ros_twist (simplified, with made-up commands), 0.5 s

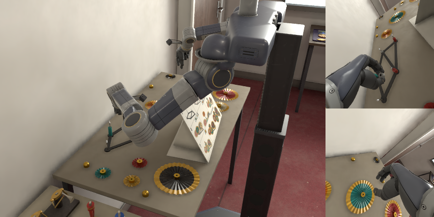R 446 -479 1004, 0 0 -100, 55 -84 0, 27, tips 15 26 124, 24 68 125, 6 68 125, -10 40 66, -21 39 59. L 503 74 930, 1 0 -100, -40 92 0, 9, tips 15 -34 124, 23 -58 125, 7 -58 125, -10 -43 56, -22 -42 51. Base. Camera -148 1169 1735, 34 -79 -50, -92 -39 0

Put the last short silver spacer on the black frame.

right_twist: {linear: {x: 0.000, y: 0.001, z: 0.000}, angular: {x: 0.00, y: 0.00, z: 0.00}}
right_gripper: {position: 0.027}
right_thumb: {thumb_x: 0.000, thumb_y: 0.000, thumb_z: 0.000}
right_index: {index_x: 0.000, index_y: 0.000, index_z: 0.000}
right_middle: {middle_x: 0.000, middle_y: 0.000, middle_z: 0.000}
right_ring: {ring_x: 0.000, ring_y: 0.000, ring_z: 0.000}
right_little: {little_x: 0.000, little_y: 0.000, little_z: 0.000}
left_twist: {linear: {x: 0.111, y: 0.137, z: -0.049}, angular: {x: -0.01, y: 0.00, z: 0.50}}
left_gripper: {position: 0.000}
left_thumb: {thumb_x: 0.000, thumb_y: 0.000, thumb_z: 0.000}
left_index: {index_x: 0.000, index_y: 0.000, index_z: 0.000}
left_middle: {middle_x: 0.000, middle_y: 0.000, middle_z: 0.000}
left_ring: {ring_x: 0.000, ring_y: 0.000, ring_z: 0.000}
left_little: {little_x: 0.000, little_y: 0.000, little_z: 0.000}
cmd_vel: {linear: {x: 0.000, y: 0.000}, angular: {z: 0.000}}
